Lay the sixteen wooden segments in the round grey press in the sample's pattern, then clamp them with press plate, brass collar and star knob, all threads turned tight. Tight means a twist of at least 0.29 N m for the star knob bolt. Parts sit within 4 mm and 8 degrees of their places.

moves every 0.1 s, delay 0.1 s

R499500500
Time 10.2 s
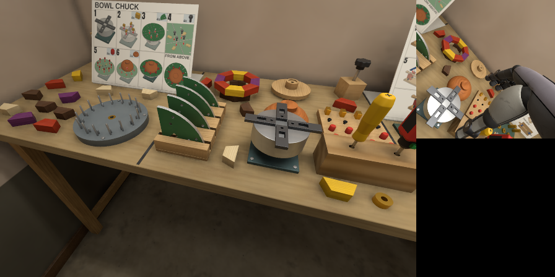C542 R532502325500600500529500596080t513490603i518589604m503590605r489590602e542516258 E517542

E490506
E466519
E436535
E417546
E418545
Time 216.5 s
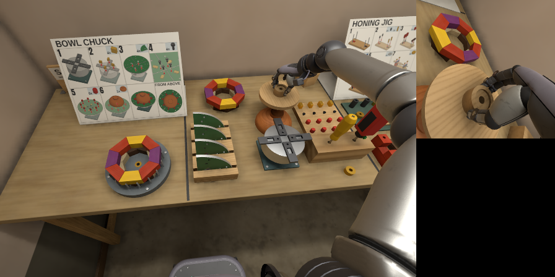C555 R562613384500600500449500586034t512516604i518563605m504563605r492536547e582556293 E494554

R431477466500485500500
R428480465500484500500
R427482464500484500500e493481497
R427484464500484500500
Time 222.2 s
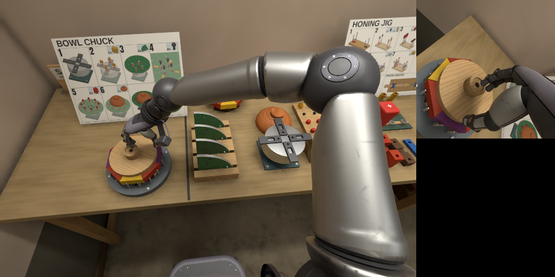C554 R459612326499600499400499507053t513507604i520572605m506572605r492534555e545542304 E494554

R578483497500496499500e574506478
R578486497499495499500
R579488497499495499500
R580490497499495499500
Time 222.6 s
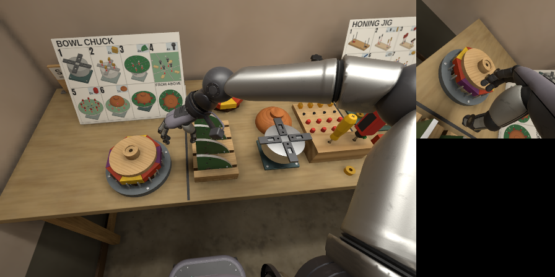C554 R485607326499600499400499502053t513507604i520572605m506572605r492534555e570543297 E494554

R580490497500495499500
R579491497500495499500
R579491497500496499500
R579492497499496499500
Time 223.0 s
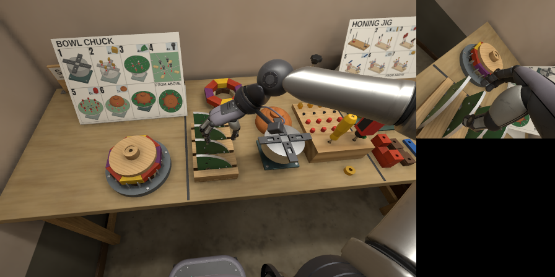C554 R512603325499600499400499497053t513507604i520572605m506572605r492534555e590549284 E494554

R579492497499496499500
R580493498499495499500
R580493498500495499500
R580494498500495499500
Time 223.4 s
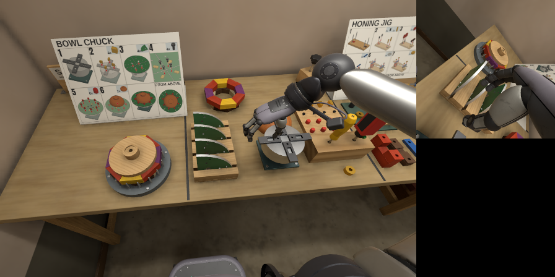C554 R539601325499600499400499492053t513507604i520572605m506572605r492534555e602557270 E494554

R580494498500495499500
R580495498499495499500
R580495498499496499500
R580495498499496499500
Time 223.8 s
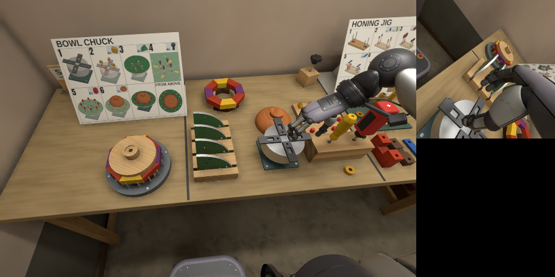C554 R567599324499600500401499486053t513507604i520572605m506572605r492534555e607564261 E494554

R580496498500496499500
R580497498500495499500
R580500498500495499500
R579506498500495498500
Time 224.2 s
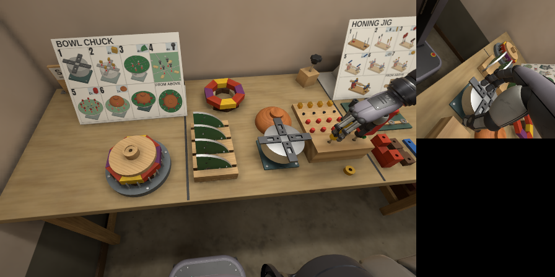C554 R594598324499600500402499481053t513507604i520572605m506572605r492534555e607565259 E494554

R568516498e491493526
R549525498500497498500
R528533499
R513536500
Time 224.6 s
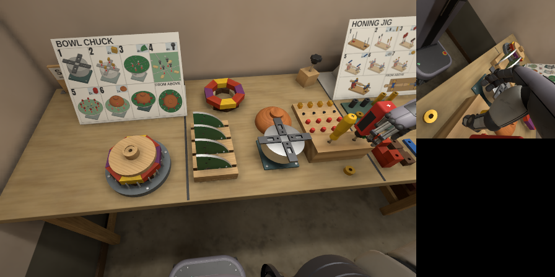C554 R615604323499600500403499477053t513507604i520572605m506572605r492534555e604563266 E494554

R504536500
R501536499
R499536499
R499536499
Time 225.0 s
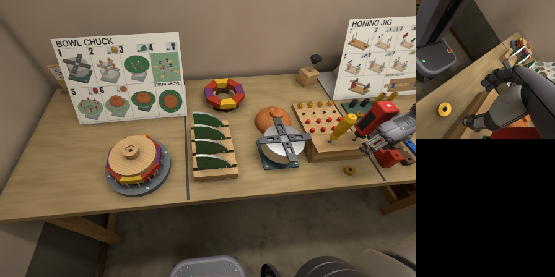C554 R618616323500600500403500477053t513507604i520572605m506572605r492534555e604565269 E494554

R499536500
R499536500
R499534500
R499529499
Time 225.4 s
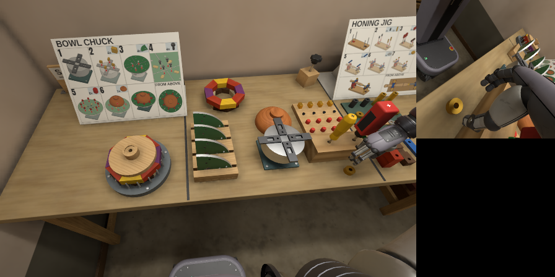C554 R618629324500600500403500477053t513507604i520572605m506572605r492534555e603568271 E494554

R499522499
R499515499
R499509500501500500500
hold
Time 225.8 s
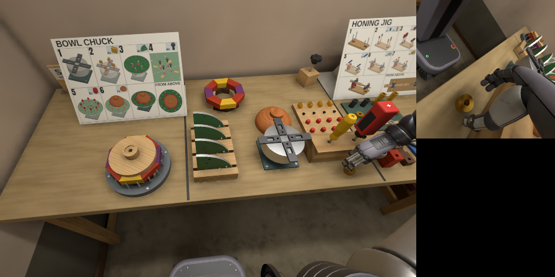C554 R618637323500600500403500477053t513507604i520572605m506572605r492534555e602571273 E494554

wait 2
R499499499
hold
R499503499t500505500i500495500m500495500
R498509498
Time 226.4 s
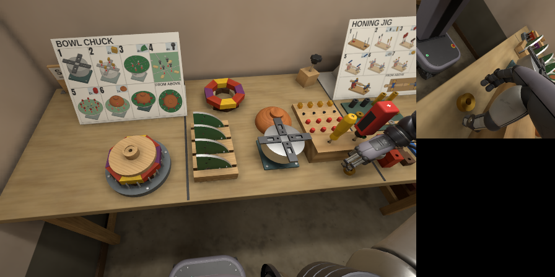C554 R618638324500600500403500477053t513507604i520572605m506572605r492534555e602572273 E494554

R498515498i500495500m500495500
R498518498t500504500i500495500m500495500
R499516499t500504500i500495500m500495500
R499511499t500504500i500495500m500495500
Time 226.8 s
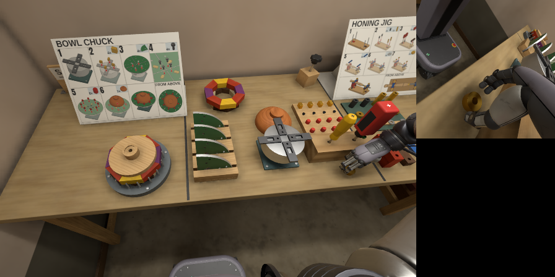C554 R618643323500600500403500477041t513512605i520565605m506566605r492534555e601573274 E494554

Rt500504500i500495500m500495500
Rt500504500i500495500m500495500
Rt500504500i500495500m500495500
Rt500504500i500494500m500495500
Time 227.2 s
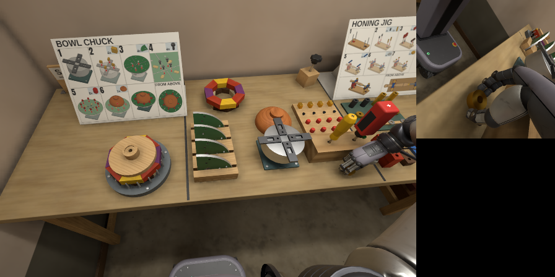C554 R618645323500600500403500477030t513517605i520559605m506559605r492534555e600574275 E494554

Rt500504500i500494500m500495500
Rt500502500i500496500m500494500
R499494499t500504499m500498499
R499484499t501512497i499495498m500496497r500500499
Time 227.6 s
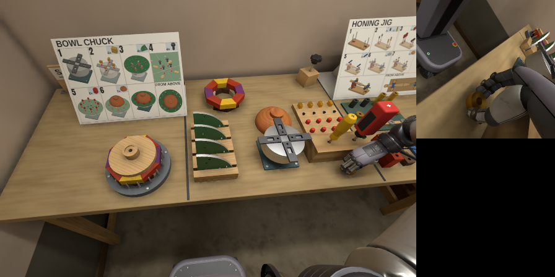C554 R618645323500600500403500477024t513518605i520555606m506555606r492534555e600574275 E494554

R499471499t501519495i499493497m499494496r500500497
R498460499501501500500i499492497m499493497
R498455499t501517495m499491497
R498453499501500500500i498492498m500491497r500500498
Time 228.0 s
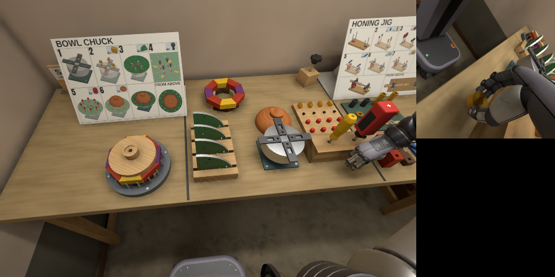C554 R618635323500600501403500477021t513521604i520554605m505556605r492534552e602571272 E494554

R499453499501500500500t501516496r500500498
R498453500r500500498
R495452499501501500500
R490449500501503500500r500500498
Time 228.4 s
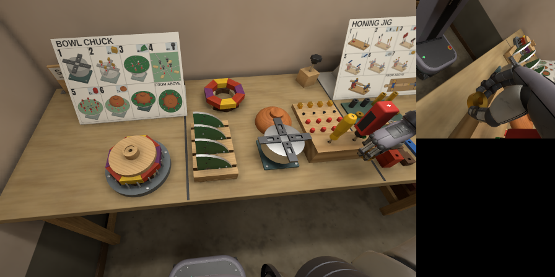C554 R617620323500600502403501477021t513521604i520554605m505555605r492534550e604567267 E494554

R478446500501506501500
R462444501501510501500
R445453501501513500500r500501499
R431469501501516500500
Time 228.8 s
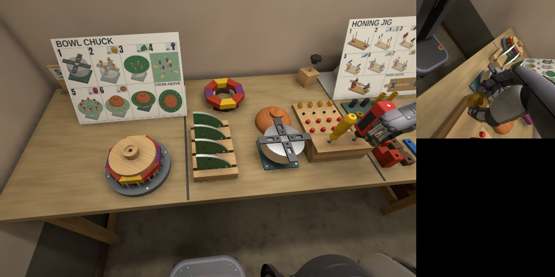C554 R609602324500600504401501485021t513521604i520554605m505555605r492534549e606565261 E494554

R423486501501517500500
R418496502501518501500r500501499
R417501502501518501500
R416503502501519501500
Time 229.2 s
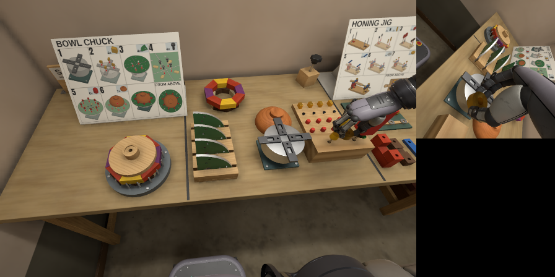C554 R584596324502600505400502505021t513521604i520554605m505555605r492535547e609570254 E494554

R416504502501518501500
R417505502501518502500
R417506502501518501500
R417507502501518501500
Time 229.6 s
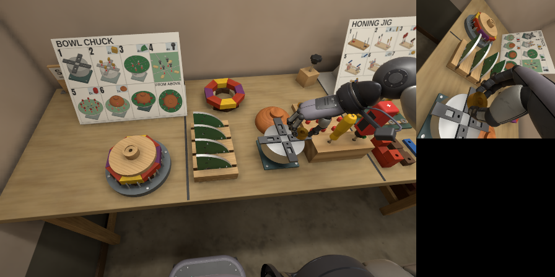C554 R557598325503600505403502526021t513521604i520554605m505555605r492536547e609570254 E494554

R416508502501518501500e489474533
R416508502502518501500e482468541
R416509502502518501500
R416509502502518501500
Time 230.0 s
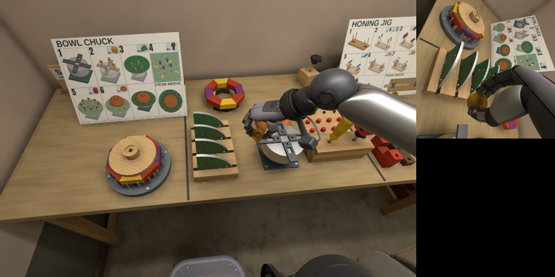C554 R529600326505600506411502546021t513521604i520554605m505555605r492536547e605561264 E494554

R416510501501518501500
R416510501501517501500e436457558
R416511501501517500500e425465556
R416512502501518500500e417474552
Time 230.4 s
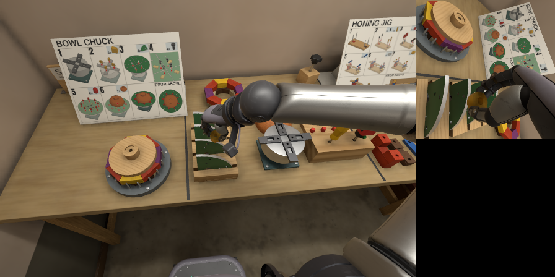C554 R502603326507600506423501564021t513521604i520554605m505555605r492536547e589545282 E494554

R416513502501518500500e410482544
R416514502501518500500t500517495e406491536
R416515501501518500500e404499526
R417516501501518500500e404506517
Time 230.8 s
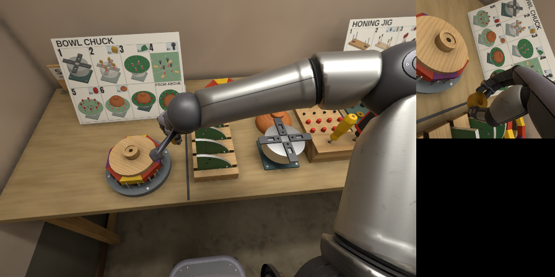C554 R475607327509599505438501579021t513521604i520554605m505555605r492536547e560537298 E494554

R423517500501516500500e411513509
R434517500501514500500e424517502
R450516500501511500500e440517498
R465515499501507500500e458515497
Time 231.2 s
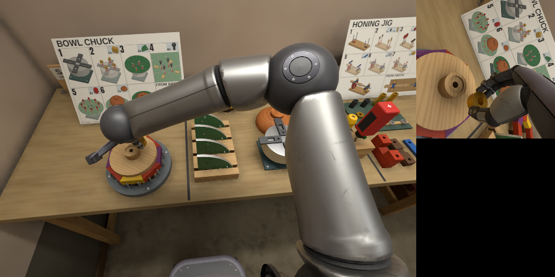C554 R450612328510599504454501589021t512521604i520554605m505555605r492536547e531540302 E494554

R479511499501504500500e474511498
hold
hold
hold
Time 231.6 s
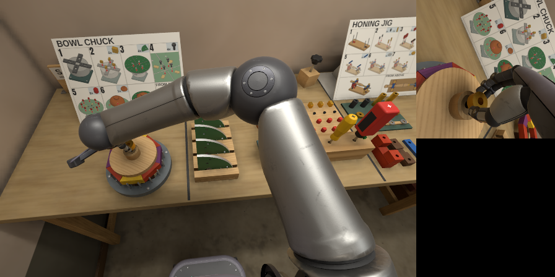C554 R443616328511599504459500591021t512521604i520554605m505555605r492536547e519544301 E494554

hold
hold
hold
R500500500
R501500500
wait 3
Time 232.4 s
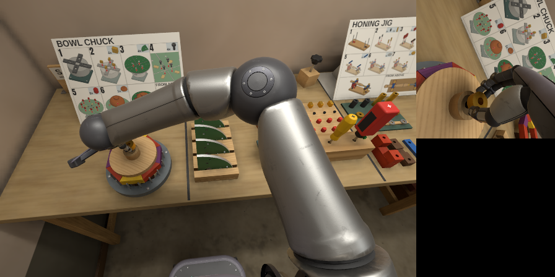C554 R443616328511599505459500591021t512521604i520554605m505555605r492536547e519545301 E494554

R500498496500500501500
R500497494501500502500
R500499494501500503500
R500503496
R500505499
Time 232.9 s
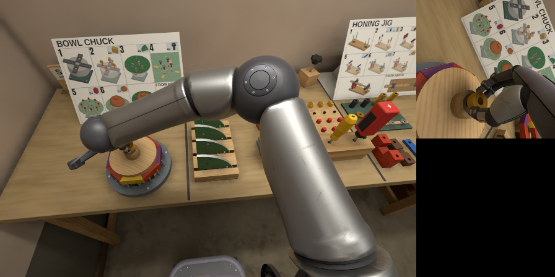C554 R443616326509599505459499591021t512521604i520554605m505555605r492536547e520544301 E494554

R500505499
R499504499
R499503499499500501500
R501503499497500506500
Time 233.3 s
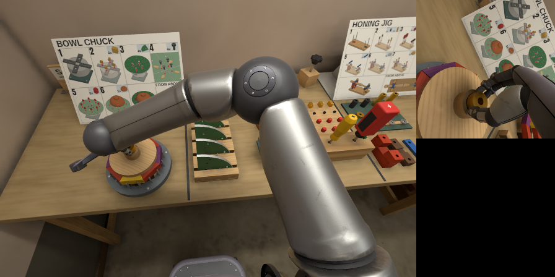C554 R443618326508600505459498591021t512521604i520554605m505555605r492536547e520544301 E494554

R503502500496500510500
R503502500496500509500
hold
hold
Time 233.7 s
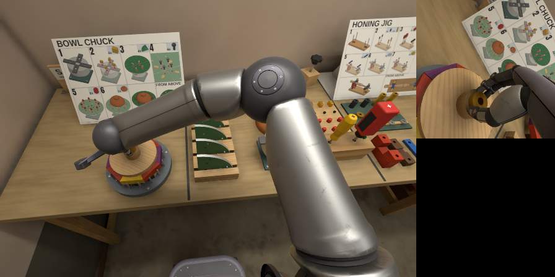C554 R443619326499600501459498591021t512521604i520554605m505555605r492536547e524545303 E494554

hold
R500500499t500512497i499494498m500493498
Rt500504499i500498499m500498499
R500499500t500499500i500501500m500501500
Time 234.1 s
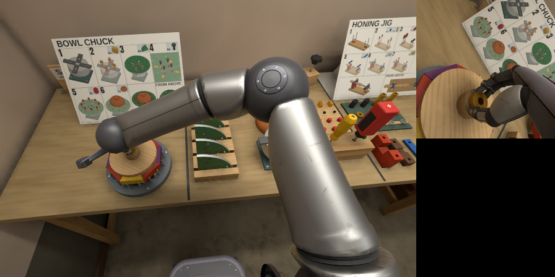C554 R443619326498600500459499591021t512521604i520554605m505556605r492536547e524546303 E494554

R500497500t500498500i500502500m500502500
R500490500t500497500i500504500m500503500
R500484499t500496500i500504500m500504500
R500478499t501489500i500513500m500512500r500499504e505493498
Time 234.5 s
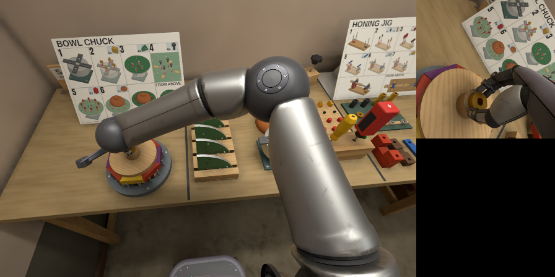C554 R443618326498600500459499591026t512518604i520556605m505558605r492536547e524545303 E494554

R500478499t501488500i500516500m500515500r500498505
R499483499r500498505
Rr500499504
Rt500498500r500500503
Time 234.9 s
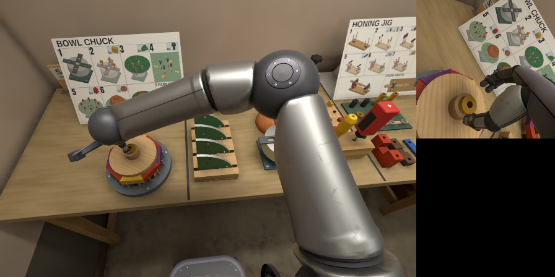C554 R443611326498600501459499591052t513507604i520572605m505572605r492534552e526542302 E494554

hold
Rr500500502
hold
B503495500
B508486500
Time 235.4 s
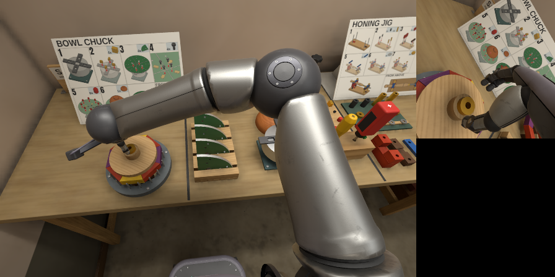C554 R443610326498600501459499591056t513505604i520573605m505574605r492533555e526542302 E494554

B513476500
B518466500
B523457500
R502499501 B527450500
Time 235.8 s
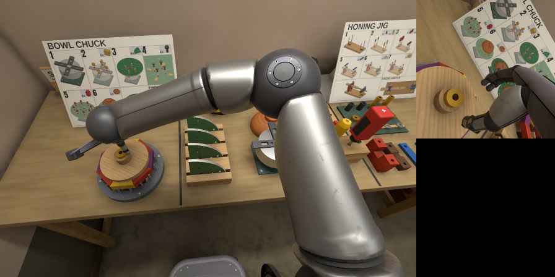C554 R444610326499600501459499591056t513505604i520573605m505574605r492533556e527542303 E494554

B530445500
B532441500
B533439500
B533439500
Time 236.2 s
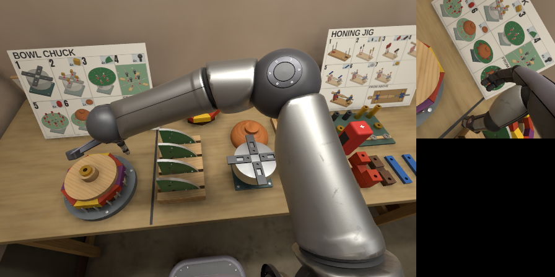C554 R443610326498600501459499591056t513505604i520573605m505574605r492533556e526542302 E494554

B533441499
B531444499
B528449500
B524455500
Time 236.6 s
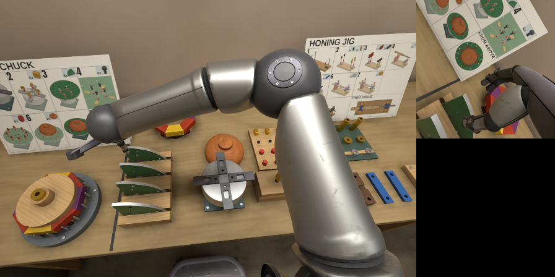C555 R443610326498600500459499591056t513505604i520573605m505574605r492533556e526542302 E494554

B520463500
B515472500
B509483500
B504493500
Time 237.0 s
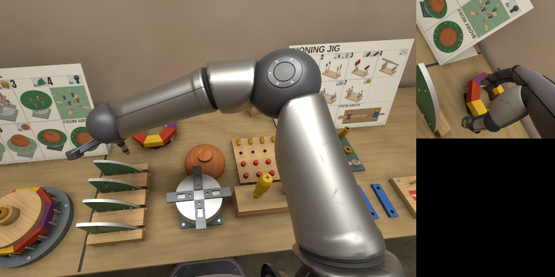C555 R443610326498600500459499591056t513505604i520573605m505574605r492533556e525542302 E494554

hold
hold
hold
hold
